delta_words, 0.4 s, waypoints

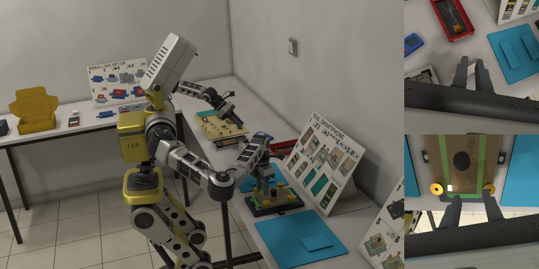R 145 963 1509, 0 100 0, 47 0 -88, 38. L 100 887 2001, 66 70 -27, -38 0 -93, 14. Base. Camera 1835, -4 42 91, 99 10 0

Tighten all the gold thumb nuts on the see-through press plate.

R right 8 down 17 near 31 ccw 54 L right 0 B500500500
